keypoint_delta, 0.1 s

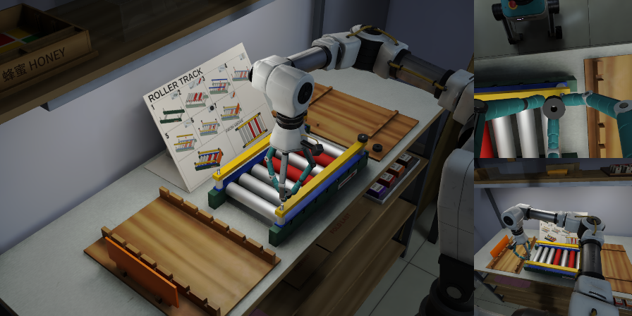R 110 848 968, 1 100 0, -97 1 -25, 24, tips 0 -18 198, 17 9 199, -15 9 198. Base. Camera 1815, -1 61 79, 100 1 0

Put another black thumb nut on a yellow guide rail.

R492508489483500496514499499t500508498i487493495m513495496 B500500500
